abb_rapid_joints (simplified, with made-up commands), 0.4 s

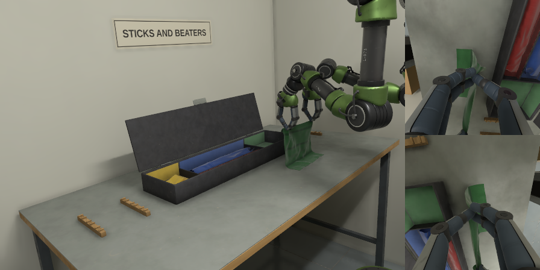R joints -22 -6 123 -15 -80 -159, 448 -105 978, 0 0 -100, -100 3 0, 0, tips 0 -4 145, 12 4 146, -12 5 147. L joints -24 -6 122 -16 -80 -157, 449 94 978, 0 0 -100, 100 3 0, 0, tips 0 8 145, 12 -2 145, -12 -4 147. Torso joints 716. Base. Camera -291 1261 1295, 72 -65 -24, -68 -72 -8
T_ROB_R: MoveAbsJ [-21.7,-6.3,123.2,-15.1,-79.8,-158.6], v10, fine, tool0;
T_ROB_R: g_MoveTo 0.0;
T_ROB_R: Set_thumb [0.0,-4.5,145.1];
T_ROB_R: Set_index [11.5,4.0,146.0];
T_ROB_R: Set_middle [-11.5,4.8,147.3];
T_ROB_L: MoveAbsJ [-23.5,-5.5,122.4,-16.3,-80.3,-157.1], v10, fine, tool0;
T_ROB_L: g_MoveTo 0.0;
T_ROB_L: Set_thumb [0.0,7.5,145.2];
T_ROB_L: Set_index [11.5,-2.1,145.4];
T_ROB_L: Set_middle [-11.5,-3.5,147.3];
Set_torso [715.8];
Set_base [0.0,0.0,0.0];

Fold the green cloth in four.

T_ROB_R: MoveAbsJ [-20.2,-4.1,116.6,-14.5,-75.0,-158.7], v80, fine, tool0;
T_ROB_R: Set_thumb [0.0,24.4,126.0];
T_ROB_R: Set_index [11.5,-17.4,134.3];
T_ROB_R: Set_middle [-11.5,-19.0,133.5];
T_ROB_L: MoveAbsJ [-22.0,-3.5,116.0,-15.7,-75.5,-157.3], v80, fine, tool0;
T_ROB_L: Set_thumb [0.0,-22.0,126.5];
T_ROB_L: Set_index [11.5,17.5,133.5];
T_ROB_L: Set_middle [-11.5,20.5,133.2];
Set_base [0.0,-0.1,0.0];
